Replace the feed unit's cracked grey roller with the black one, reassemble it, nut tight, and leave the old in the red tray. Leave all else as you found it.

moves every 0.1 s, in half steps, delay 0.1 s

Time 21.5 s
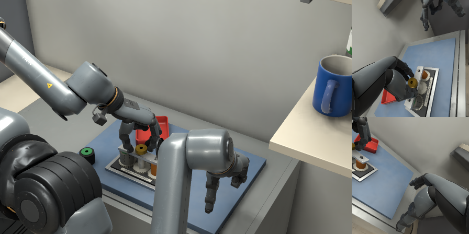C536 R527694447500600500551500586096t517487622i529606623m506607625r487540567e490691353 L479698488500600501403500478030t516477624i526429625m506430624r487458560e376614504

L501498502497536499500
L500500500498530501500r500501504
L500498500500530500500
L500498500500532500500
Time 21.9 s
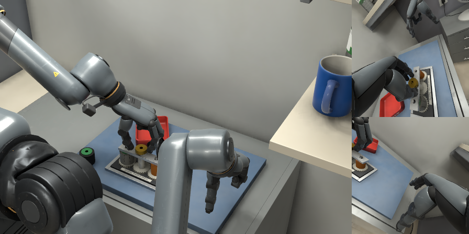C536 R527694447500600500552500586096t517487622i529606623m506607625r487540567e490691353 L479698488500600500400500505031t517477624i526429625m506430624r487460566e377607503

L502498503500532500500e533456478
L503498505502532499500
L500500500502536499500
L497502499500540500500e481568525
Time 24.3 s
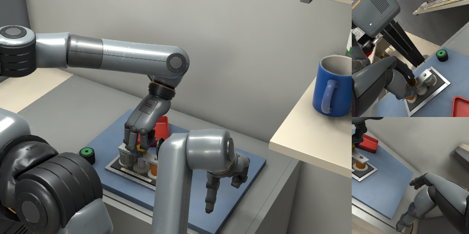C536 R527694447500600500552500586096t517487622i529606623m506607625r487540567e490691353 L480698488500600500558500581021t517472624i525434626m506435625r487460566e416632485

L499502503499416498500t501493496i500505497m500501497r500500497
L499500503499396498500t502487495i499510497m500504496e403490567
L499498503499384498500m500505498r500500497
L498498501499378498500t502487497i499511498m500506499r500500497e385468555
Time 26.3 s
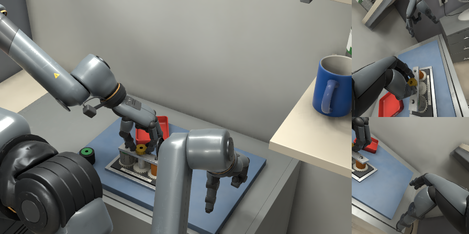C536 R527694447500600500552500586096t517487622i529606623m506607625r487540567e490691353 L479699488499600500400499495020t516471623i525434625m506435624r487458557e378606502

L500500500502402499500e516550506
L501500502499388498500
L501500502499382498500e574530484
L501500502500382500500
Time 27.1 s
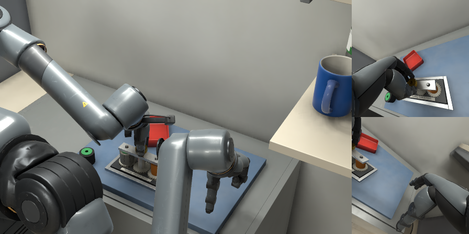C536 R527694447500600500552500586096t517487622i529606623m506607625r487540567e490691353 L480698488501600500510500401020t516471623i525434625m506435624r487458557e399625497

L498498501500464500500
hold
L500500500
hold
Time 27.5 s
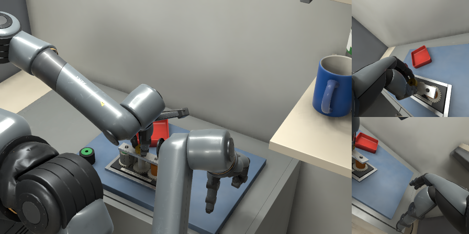C536 R527694447500600500552500586096t517487622i529606623m506607625r487540567e490692353 L480698488501600500532500405020t517471623i525434625m506436624r486457556e405628494

Lt502489497i499507498m500502499
L500500500501506502500t500496499i500502499m500501499
L500498500501518502500t500501500i500499500m500499500
L499498503500542500500t500502500i500499500m500499500
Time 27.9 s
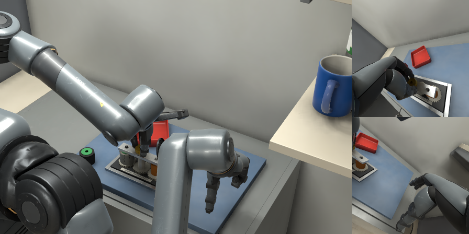C536 R527694447500600500551500586096t517487622i529606623m506607625r487540567e490692353 L480698488500600501529501404021t517472623i525433625m506435624r486457556e405628494

L498498501500568500500t500502500i500499500m500498500e454472528
L498498501500594500500t500502500i500498500m500498500
L497498499498610501500t500502500i500497500m500497500e415464538
L496498501498618501500t500502500m500498500
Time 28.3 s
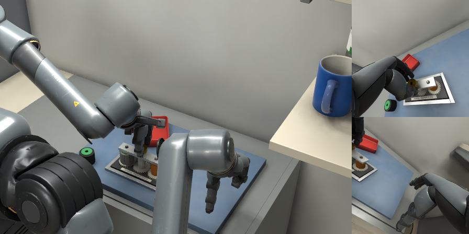C536 R527694447500600500552500586096t517487622i529606623m506607625r487540567e490691353 L480698488500600501472501404027t518475623i526431625m506432624r486457556e396623499

L497500499500618500500r500500501e413472525
L497502499500618500500m500499500r500501505
L498500501499612498500t499501500e450460505
L499498503499580498500m500499501r500501505
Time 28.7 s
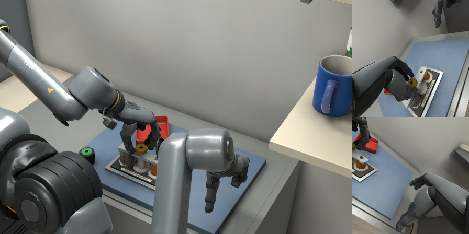C536 R527694447500600500551500586096t517487622i529606623m506607625r487540567e490691353 L479698488499600501408500461030t518476623i526429625m506431624r487458559e378617504

L501496504499548498500r500501505
L501498502497532499500
L500500500498528501500r500501504
L500500500500528500500
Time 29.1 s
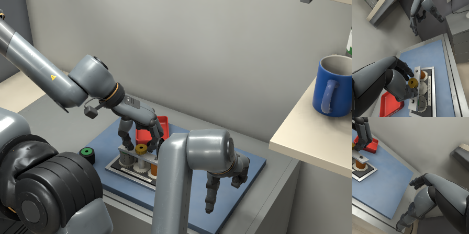C536 R527694447500600500552500586096t517487622i529606623m506607625r487540567e490691353 L479698488500600500400500498031t517477623i526429625m506430625r487459565e376609503

L500498500500528500500
L501498502500528500500
L502498503500528500500e534456475
L502498503503530501500
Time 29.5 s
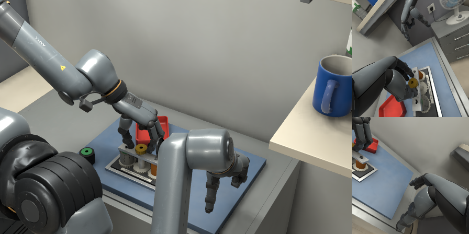C536 R527694447500600500552500586096t517487622i529606623m506607625r487540567e490691353 L479698488500600500402500519031t517477623i526429625m506430625r487460567e382599499

L500500500501534502500
L496502501498538501500e474574529
L497502502500540500500
L500500500500540500500
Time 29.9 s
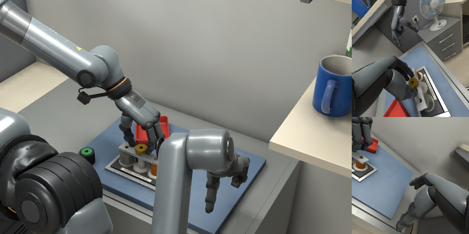C536 R527694447500600500552500586096t517487622i529606623m506607625r487540567e490691353 L479698489500600500410500544031t517477623i526429625m506430625r487460567e380607502

L501500497500540500500
L500500500501560502500e524556501
L501502502501590502500
L501502502501610502500e586558474
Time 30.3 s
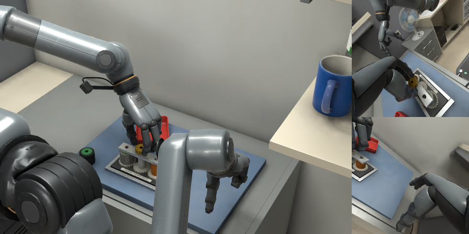C536 R527694447500600500552500586096t517487622i529606623m506607625r487540567e490691353 L479698489500600501436499577031t517477623i526429625m506430625r487460567e381620504

L502502499501616502500
L503500498503620501500e617520441
L502502499503618501500
L500500500503602501500
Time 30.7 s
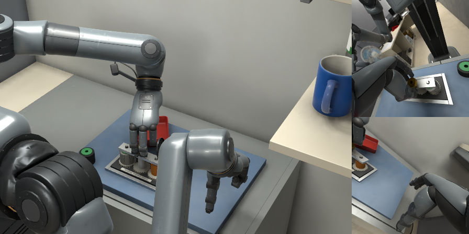C536 R527694447500600500552500586096t517487622i529606623m506607625r487540567e490691353 L480698489501600500518500598031t517477623i526429625m506430625r487460567e402630496

L500502500504580502500
L501502502504550502500
hold
L499500503503504501500
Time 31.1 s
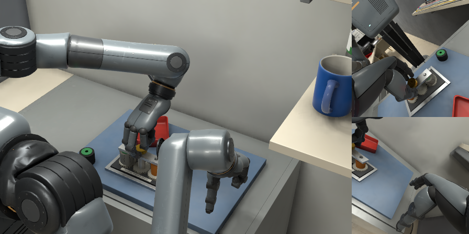C536 R527694447500600500552500586096t517487622i529606623m506607625r487540567e490691353 L480698489500600499563500578031t517477623i526429625m506430625r487460567e416632485

hold
Li500501500m500501500
L500500500500496500500t500495500i499506500m500507500
L500500500500488500500t500489500i499512500m500512500
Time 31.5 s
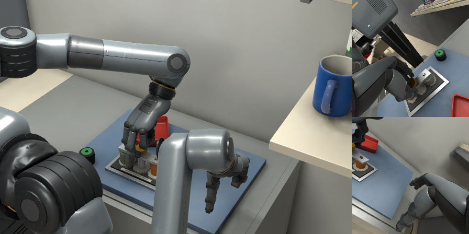C536 R527694447500600500552500586096t517487622i529606623m506607625r487540567e490691353 L480698489500600500563500578030t517477623i526430625m506430625r487460567e416632484

L500500500500468500500t500489500m500502500e482492519
L499500503500442500500t500499499i500500499m500501498r500500499
L501500504500414500500t501493497i500502497m500504496r500500497
L499500503499394498500t502487495i500506497m500508496e406486568
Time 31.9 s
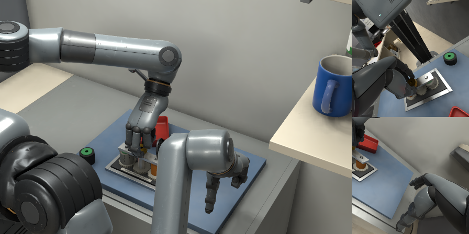C536 R527694447500600500551500586096t517487622i529606623m506607625r487540567e490691353 L480698489500600501535499594022t516472624i525433625m506433625r487459566e412631489

L498498501499384498500i499508498r500500497
L498498501499380498500t502487497i499509498m500509498r500500497
Re501500502 L500498500499388498500t502488497r500500497e402458537
L500498500498402497500r500500497
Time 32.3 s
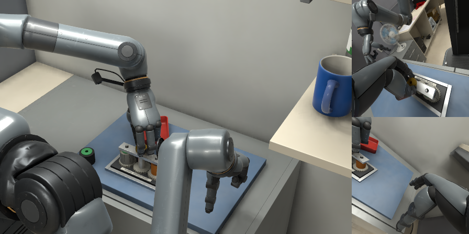C536 R527694447500600500551500586096t517487622i529606623m506607625r487540567e490691353 L479699489499600501453499588020t517470623i525434624m506434624r487459562e390627502

L499498503498410497500r500500497e451422506
L499498503499434498500
L500498500499460498500t501487496m500507497r500499497
L500498500501470497500
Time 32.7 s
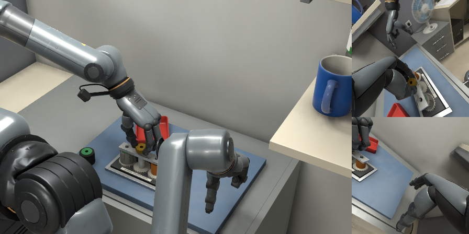C536 R527694447500600500552500586096t517487622i529606623m506607625r487540567e490691353 L479699488499600500413499549020t517471623i525434624m506435625r487459559e380613503

L501498502502472499500
L501498502500472500500r500499499
L500498500500474500500
L497498499500476500500e511464483
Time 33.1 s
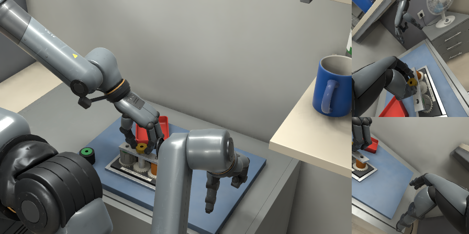C536 R527694447500600500552500586096t517487622i529606623m506607625r487540567e490691353 L480699488500600501404500529020t517471623i525434624m506435625r487458557e383602500

L497498499498474501500e477518513
L497500499497468499500
L498500501499448498500
L499500498500428500500e461580528
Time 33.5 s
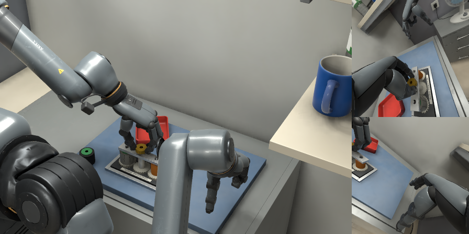C536 R527694447500600500552500586096t517487622i529606623m506607625r487540567e490691353 L479699488499600500400499507020t517471623i525434624m506435625r486458557e380602501

L500498500502414499500
L501500502502398499500e524548503
L501500502499386498500
L501498502499382498500e579524481
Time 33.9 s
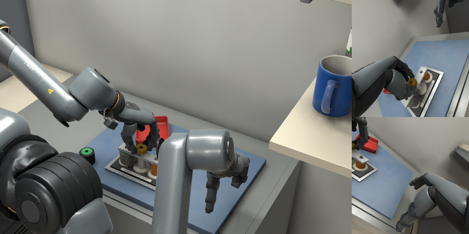C536 R527694447500600500552500586096t517487622i529606623m506607625r487540567e490691353 L480698488500600500419500441020t517471623i525434624m506435624r486458557e378617504

L501500502500380500500
L501498502503382501500
L500498500501388502500e584534461
L500498500501412502500
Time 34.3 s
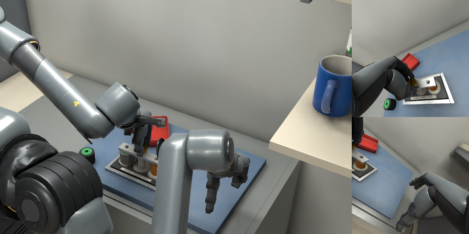C536 R527695447500600500552500586096t517487622i529606623m506607625r487540567e490691353 L480698488501600500495500400020t517471623i525435624m506435624r486458557e396624499

L500498500501440502500
L497498499500468500500
L497498499
hold
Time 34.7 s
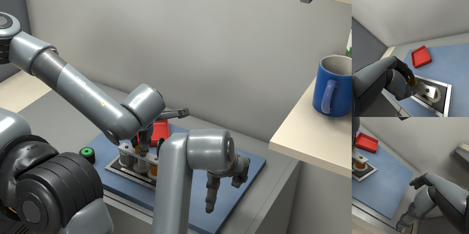C536 R527694447500600500552500586096t517487622i529606623m506607625r487540567e490691353 L480698488500600500533500406020t516471623i525435624m506435624r486458557e405629494

hold
L500498500500508500500t501491498i500505499m500504499
L498498501500518500500t500498500i500501500m500501500
L498498501500542500500t500501500i500499500m500499500
L498498501501570502500t500501500i500499500m500499500e456470527
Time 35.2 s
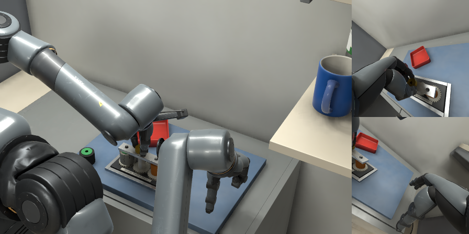C536 R527694447500600500552500586096t517487622i529606623m506607625r487540567e490691353 L480698488500600500527500404021t517472623i525434625m506435625r486458556e404628494

L498498501500594500500t500501500i500498500m500498500
L497498499500610500500t499502500i500497500m500497500e416464537
L496500501500618500500
L496500501498620501500e413470525
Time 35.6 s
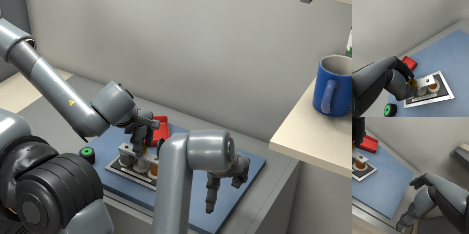C536 R527694447500600500552500586096t517487622i529606623m506607625r487540567e490692353 L480698488500600501462501407026t517475623i525432625m506432625r486458557e391621501

L496502501498618501500i500499500m500499500r500501504
L498500501499612498500t500501500m500499500r500501505e450460504
L500500500499580498500i500499500r500500506
L501496502499546498500t501501500r500501505
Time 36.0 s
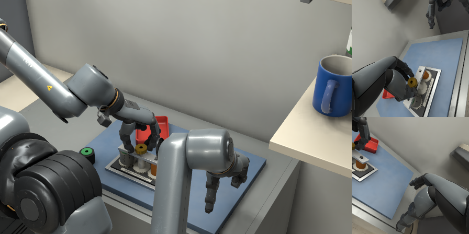C536 R527695447500600500551500586096t517487622i529606623m506607625r487540567e490691353 L479698488499600501404499471029t516476623i526430625m506430625r487459560e376614504

L501498502499532498500r500501504
L501498502499530498500r500501503
L500500500498530501500
L500500500498528501500r500500501
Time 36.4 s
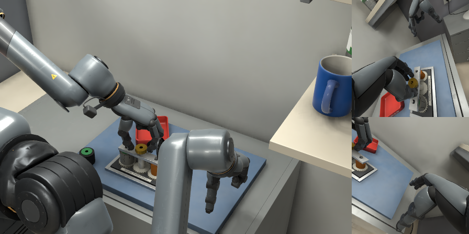C536 R527694447500600500552500586096t517487622i529606623m506607625r487540567e490691353 L480698488501600501400501501030t517477623i526430625m506430625r487460565e377608503

L502498503500528500500r500500501
L501498504503528501500e530462477
L501498502503532501500
L499502498500536500500e477562527
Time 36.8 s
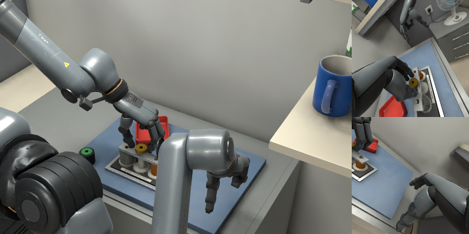C536 R527695447500600500552500586096t517487622i529606623m506607625r487540567e490691353 L480698488500600501403500523030t517477623i526430625m506430625r487460566e384597498

L497502502500538500500
L497502502501538502500
L499500498501540502500
L501500497500544500500
